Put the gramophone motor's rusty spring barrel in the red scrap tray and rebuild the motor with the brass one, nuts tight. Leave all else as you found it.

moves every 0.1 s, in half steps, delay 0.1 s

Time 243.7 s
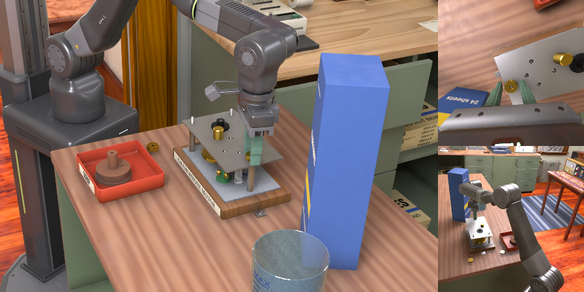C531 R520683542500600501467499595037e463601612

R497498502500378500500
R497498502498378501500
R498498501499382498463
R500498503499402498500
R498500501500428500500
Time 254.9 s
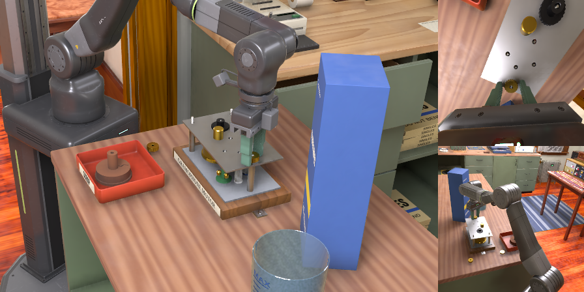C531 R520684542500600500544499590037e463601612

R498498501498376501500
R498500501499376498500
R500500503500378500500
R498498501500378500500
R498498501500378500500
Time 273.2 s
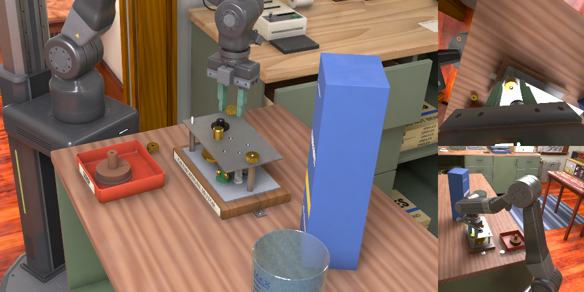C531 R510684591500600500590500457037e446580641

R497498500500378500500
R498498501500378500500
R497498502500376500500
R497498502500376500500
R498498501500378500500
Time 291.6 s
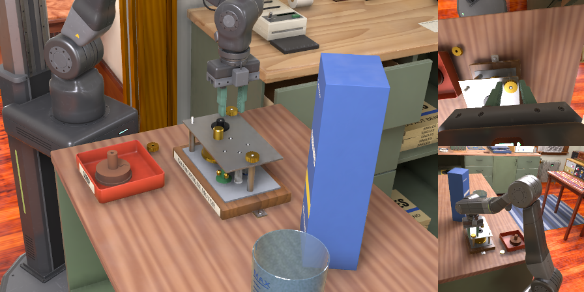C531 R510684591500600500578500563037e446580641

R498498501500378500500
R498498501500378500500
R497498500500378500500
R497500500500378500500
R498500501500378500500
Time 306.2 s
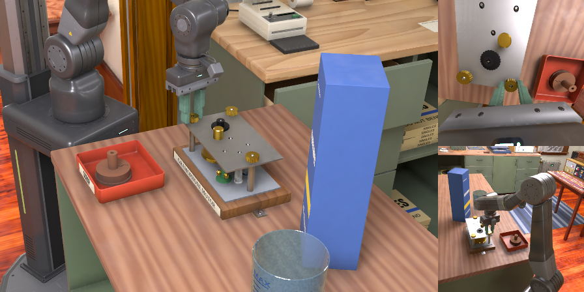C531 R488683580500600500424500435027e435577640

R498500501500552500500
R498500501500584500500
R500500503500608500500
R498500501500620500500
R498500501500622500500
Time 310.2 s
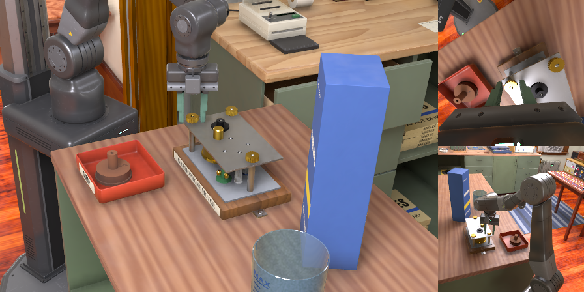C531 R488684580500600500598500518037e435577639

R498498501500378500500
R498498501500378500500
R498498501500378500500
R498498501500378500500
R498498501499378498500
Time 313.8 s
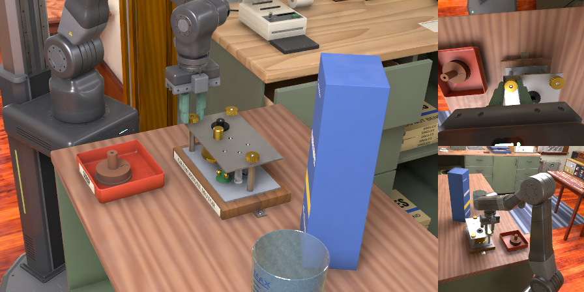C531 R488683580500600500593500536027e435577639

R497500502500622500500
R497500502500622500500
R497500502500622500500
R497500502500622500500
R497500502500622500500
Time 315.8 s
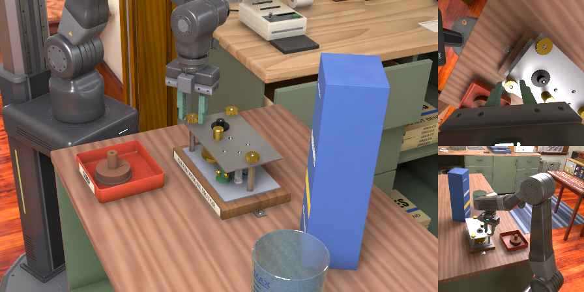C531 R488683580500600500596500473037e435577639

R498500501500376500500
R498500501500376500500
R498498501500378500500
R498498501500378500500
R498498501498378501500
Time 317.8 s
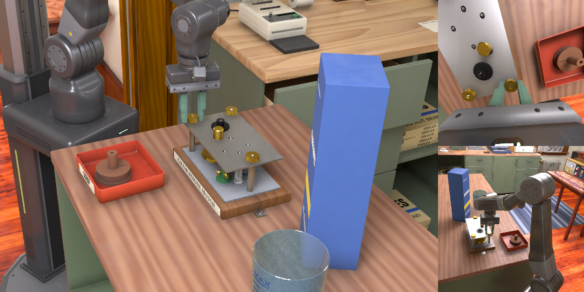C531 R488683580500600500404500472027e435577639

hold
R498498501500526500500
R498498501500554500500
R498498501500586500500
R497500502500608500500
R497500502500620500500
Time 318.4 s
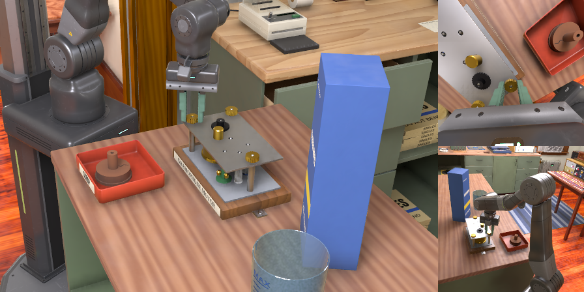C531 R488683580500600500404500529027e435577639

R497500502500622500500
R497500502500622500500
R497500502500622500500
R497500502500622500500
R497500502500622500500
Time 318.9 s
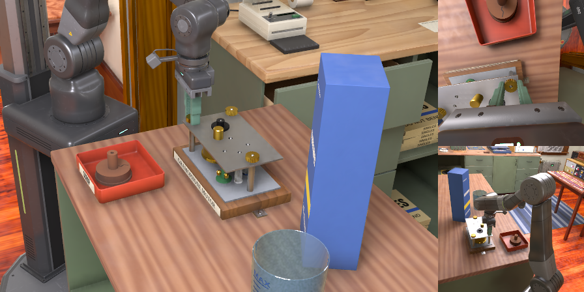C531 R488683580500600500474500597027e435577639

R497500502500622500500
R497500502500622500500
R497500502500622500500
R497500502500624500500
R497500502500624500500
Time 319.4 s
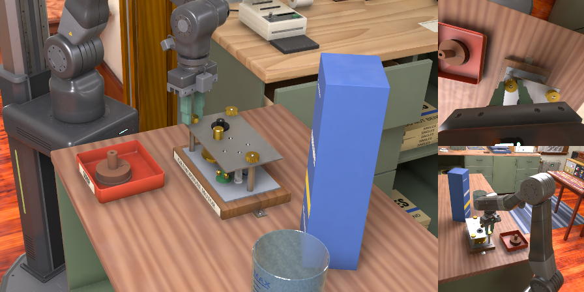C531 R488683580500600500576500565027e435577639

R497500502500622500500
R497500502502622499500
R497500502502622499500
R497500502502622499500
R497500502502622499500
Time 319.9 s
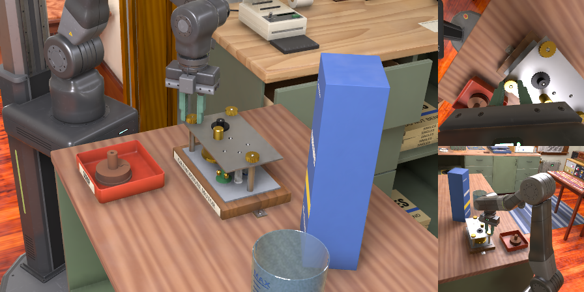C531 R488683580500600500592500460027e435577639

R497500502500622500500
R497500502500622500500
R497500502500622500500
R497500502500618500510
R498500501500598500500
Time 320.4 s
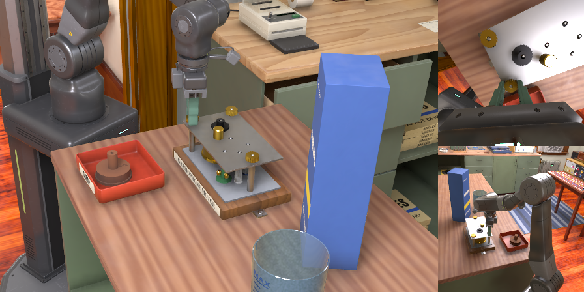C531 R488684580500600500504500400027e435577639

R498500501500568500500
R498500501500514500500
R498498501500462500500
R498498501499418498500
R498498501499392498500
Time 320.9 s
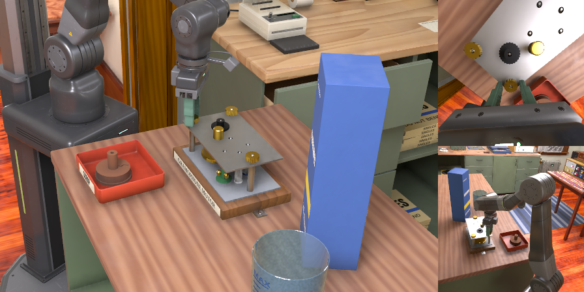C531 R488684580500600500486500401037e435577639

R498500501500380500500
R498500501500378500500
R500498503500378500500
R498498501500378500500
R498498501500376500500
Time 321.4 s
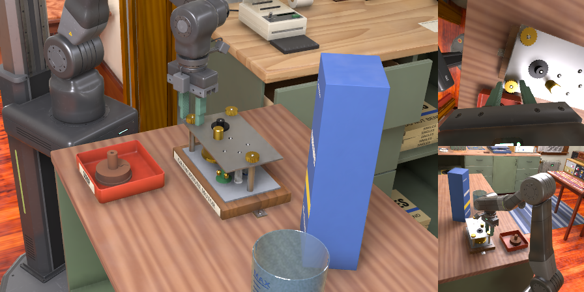C531 R488684580500600500582500442037e435577639

R498500501500376500500
R498498501500378500500
R498498501500378500500
R498498501500378500500
R498500501500378500500
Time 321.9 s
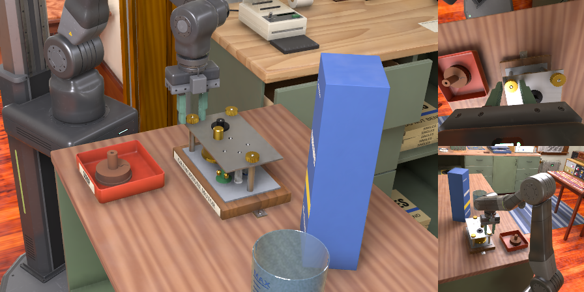C531 R488683580500600500587500549037e435577639

R498500501500378500500
R498500501500378500500
R498498501500378500500
R498498501500378500500
R498498501499378498500
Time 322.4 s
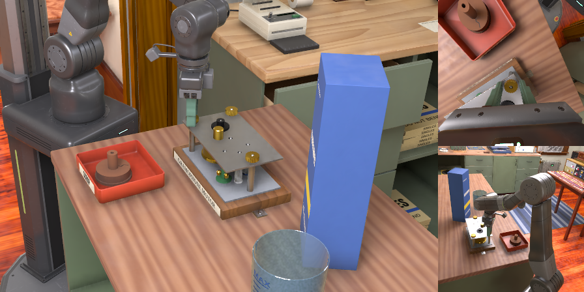C531 R488684580500600500494500600037e435577639

R498500501499378498500
R498500501500378500500
R498498501500378500500
R500498503500378500500
R498498501499382498463
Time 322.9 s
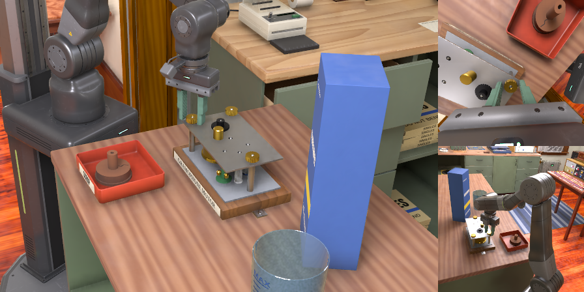C531 R488684580500600500407500538037e435577639

R498500501499402498500
R498500501500428500500
R498498501500462500500
R497498502500486500500
hold
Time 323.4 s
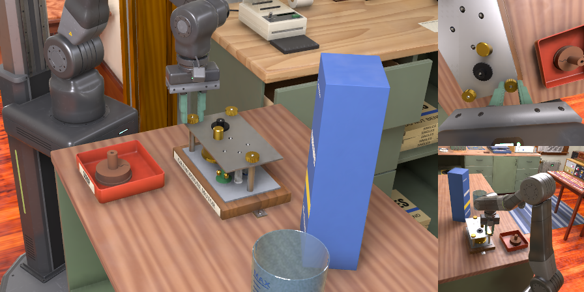C531 R488684580500600500404500472027e435577639

hold
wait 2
R498498501500526500500
R498498501500556500500
R498498501500586500500
R497498502500608500500
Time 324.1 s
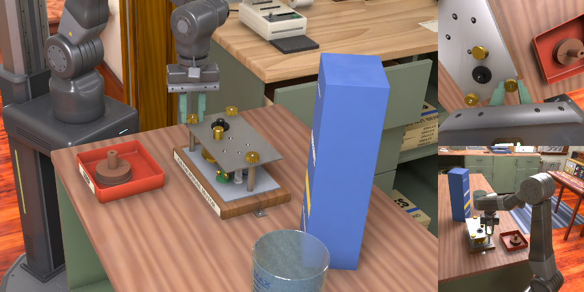C531 R488684580500600500400500491027e435577639

R497498502500620500500
R497498502500622500500
R497498502500622500500
R497498502500622500500
R497498502500622500500
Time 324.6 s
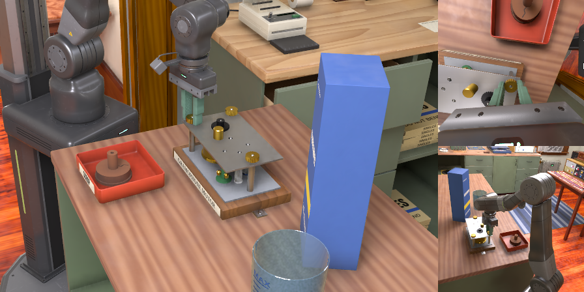C531 R488684580500600500444500583027e435577639

R497498502500622500500
R497498502500622500500
R497498502500622500500
R497498502502622499500
R497498502502622499500
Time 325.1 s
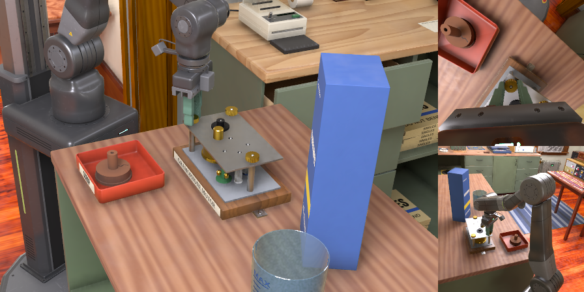C531 R488684580500600499550500587027e435577639

R497498502502624499500
R497498502502624499500
R497498502502622499500
R497498502502622499500
R497498502502622499500
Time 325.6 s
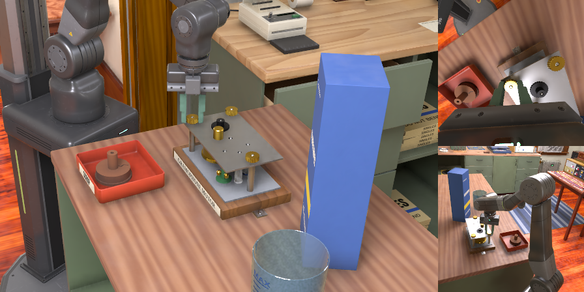C531 R488684580500600500598500481027e435577639

R497498502500622500500
R497498502500622500500
R497498502499624498500
R497498502500624500500
R497498502500618500510
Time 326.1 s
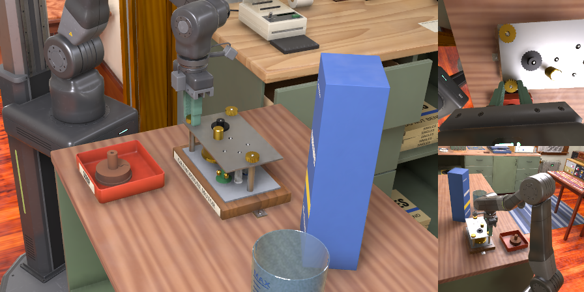C531 R488684580500600500536500407027e435577639

R498498501500596500500
R498498501500566500500
R498498501500514500500
R498498501500464500500
R498500501499420498500
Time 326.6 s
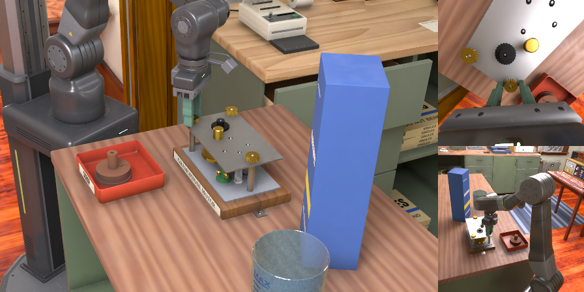C531 R488684580500600500469500405037e435577639

R498500501499392498500
R497498502500380500500
R498498501500378500500
R498498501500378500500
R498500501500378500500
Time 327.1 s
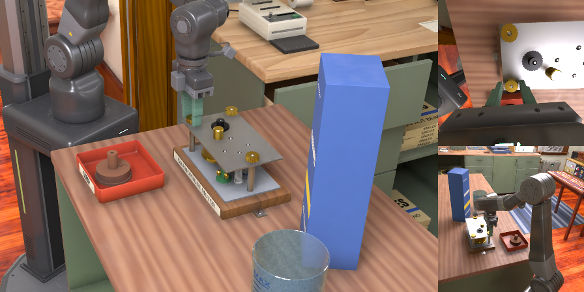C531 R488684580500600500558500419037e435577639

R500500503500376500500
R500500503500376500500
R498498501500378500500
R498498501500378500500
R498498501500378500500
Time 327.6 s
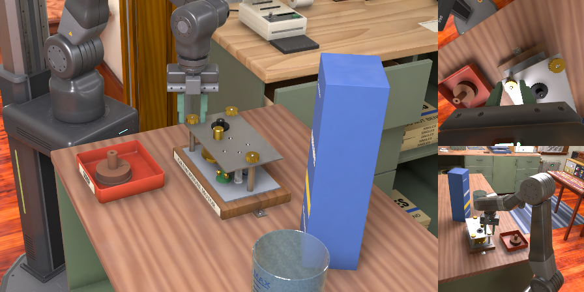C531 R488684580500600500598500518037e435577639

R498500501500378500500
R498500501500378500500
R498498501500378500500
R498498501500378500500
R498498501499378498500
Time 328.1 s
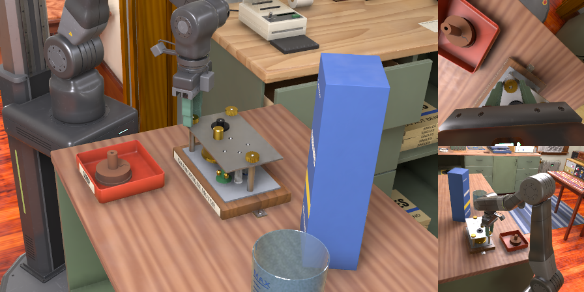C531 R488684580500600500516500599037e435577639

R498500501499378498500
R498498501500378500500
R498498501500378500500
R498500501500378500500
R498500501500378500500
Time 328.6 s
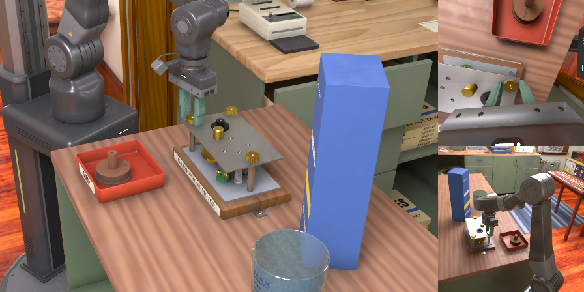C531 R488684580500600500425500566037e435577639

R498498501500382500463
R498498501499402498500
R498498501499428498500
R498500501500462500500
R498498501500486500500
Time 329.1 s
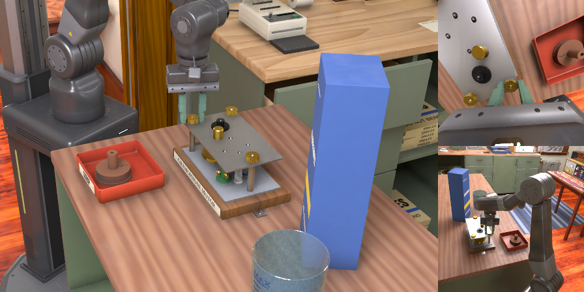C531 R488684580500600500402500478027e435577639

hold
hold
hold
hold
R498498501500524500500
R498498501500552500500
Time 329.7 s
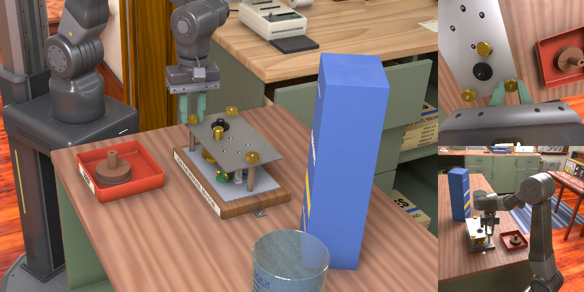C531 R488684580500600500403500474027e435577639

R498498501500584500500
R498498501500606500500
R497498502500618500500
R497498502500622500500
R497498502500624500500
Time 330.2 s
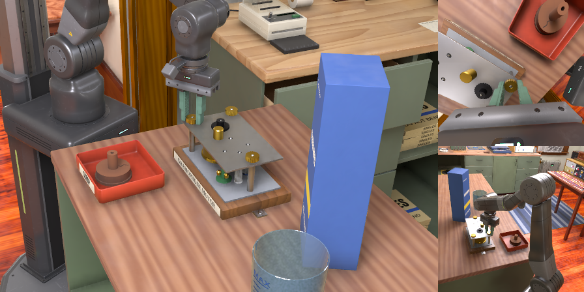C531 R488684580500600500415500553027e435577639

R496498501500626500500
R496500501500626500500
R497500502500626500500
R497500502500626500500
R498498501502622499500
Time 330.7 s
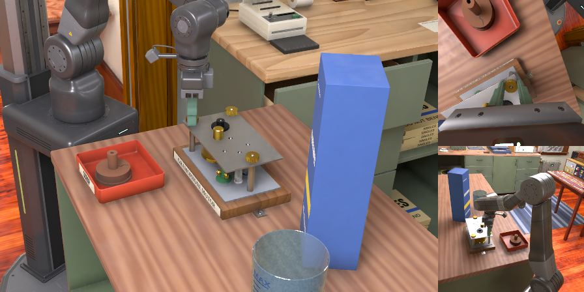C531 R488684580500600499508501600028e435577639

R498498501502624499500
R498498501500624500500
R498498501500624500500
R498500501500626500500
R498500501500624500500
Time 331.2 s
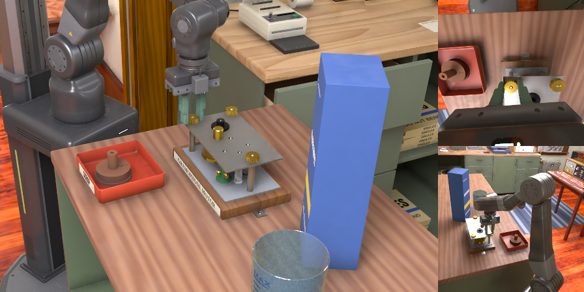C531 R488684580500600500592500540028e435577639

R498500501500626500500
R497498500500622500500
R497498500500624500500
R496498501500626500500
R497498502500624500500
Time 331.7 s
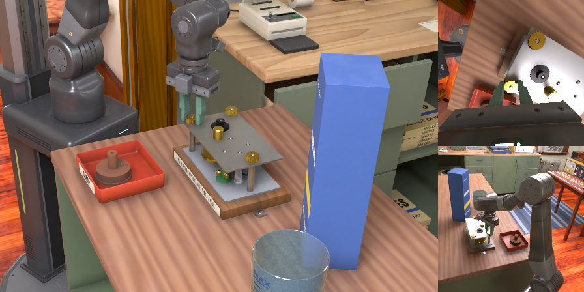C531 R488684580500600500579500438028e435577639

R497500502500624500500
R497500502500618500500
R497500502500598500500
R497498502500570500500
R498498501500540500500
